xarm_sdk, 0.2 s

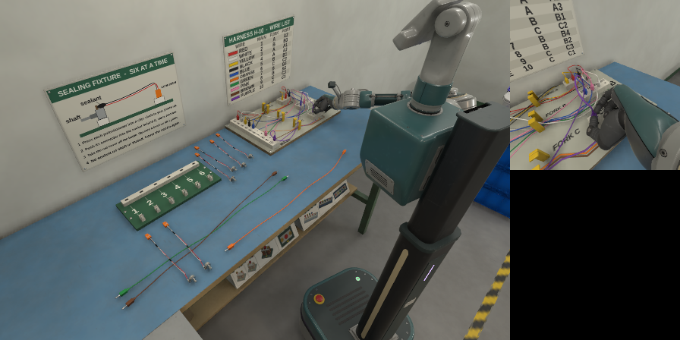R 672 -148 857, 43 57 -70, 82 -57 4, 0, tips 19 36 106, 18 56 108, 7 45 62, -10 43 56, -22 42 51. Base. Camera -376 672 1608, 68 -34 -65, -45 -89 -1
arm.set_servo_cartesian([672.1, -147.9, 857.3, 177.1, -45.1, 57.3])
arm.set_gripper_position(0)
arm.move_thumb(19.1, 35.8, 105.8)
arm.move_index(18.5, 56.2, 108.2)
arm.move_middle(6.8, 45.3, 62.5)
arm.move_ring(-10.0, 43.4, 55.9)
arm.move_little(-22.0, 42.4, 50.6)
base.move(0.0, 0.0, 0.0)

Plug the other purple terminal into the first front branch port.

arm.set_servo_cartesian([671.6, -147.9, 854.0, 177.3, -45.0, 57.1])
arm.set_gripper_position(3)
arm.move_thumb(20.1, 54.8, 93.8)
arm.move_index(22.5, 38.2, 95.2)
arm.move_middle(6.8, 45.3, 62.6)
arm.move_ring(-10.1, 43.5, 56.0)
arm.move_little(-21.6, 42.4, 50.6)
